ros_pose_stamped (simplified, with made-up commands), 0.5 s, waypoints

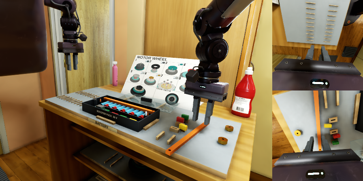R 494 -289 62, 0 0 -100, 12 99 0, 26. L 470 343 157, -1 0 -100, -100 -1 1, 23. Base. Camera -25 -410 280, 78 57 -26, 59 -80 3
right_pose: {position: {x: 0.4937, y: -0.2886, z: 0.0621}, orientation: {x: 0.058, y: 0.998, z: 0.002, w: 0.002}}
right_gripper: {position: 0.0261}
left_pose: {position: {x: 0.4700, y: 0.3426, z: 0.1571}, orientation: {x: 0.709, y: -0.705, z: -0.002, w: 0.003}}
left_gripper: {position: 0.0235}
base: {forward: 0.0000, left: 0.0000, turn_left: 0.000}

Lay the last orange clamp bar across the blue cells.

right_pose: {position: {x: 0.4582, y: -0.2796, z: 0.0705}, orientation: {x: 0.062, y: 0.998, z: 0.002, w: 0.000}}
left_pose: {position: {x: 0.4710, y: 0.3423, z: 0.1568}, orientation: {x: 0.709, y: -0.705, z: -0.003, w: 0.003}}
base: {forward: 0.0002, left: 0.0000, turn_left: 0.000}
